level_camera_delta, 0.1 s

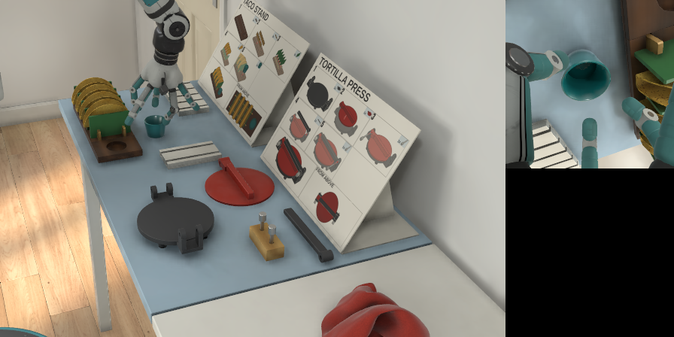R -229 852 1697, -21 98 4, -66 -17 73, 74, tips 0 -45 147, 113 -36 129, 26 36 146, -26 36 147, -108 -35 134. Base. Camera 921, 1 51 86, 100 -3 0

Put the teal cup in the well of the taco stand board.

R500520501500500500501t500500500i500500500m500500500r500500500l496499495 B500500500
